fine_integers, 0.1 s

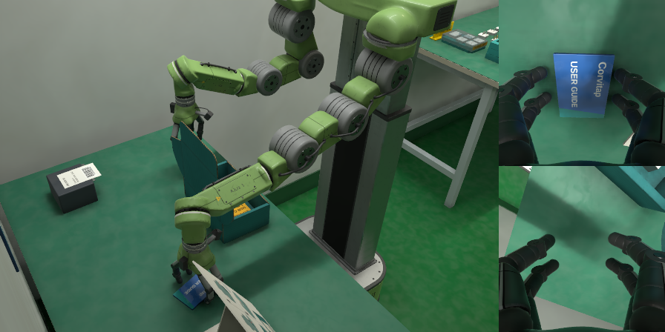R 475 -200 920, 0 0 -100, 83 56 0, 64, tips 18 -40 146, 18 40 147, -18 40 147, -18 -40 146. L 694 238 814, 0 0 -100, -29 96 0, 81, tips 18 47 147, 18 -50 146, -18 -49 147, -18 50 146. Base. Camera 1039 967 1830, -45 -65 -62, -83 56 1
47512,-19966,91978,-14805,-27692,18,6352,1838,-3961,14635,1842,3991,14671,-1842,3979,14657,-1842,-3967,14615,69365,23801,81427,-4558,31039,-54,8052,1836,4672,14674,1842,-4980,14643,-1842,-4884,14651,-1842,4954,14613,0,0,0

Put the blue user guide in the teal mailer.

47522,-19964,91981,-14804,-27689,15,6395,1838,-3981,14637,1842,4022,14673,-1842,4046,14659,-1842,-4025,14618,69321,23803,81276,-4570,31060,-60,7370,1836,4409,14673,1842,-4480,14643,-1842,-4384,14651,-1842,4354,14613,13,1,0
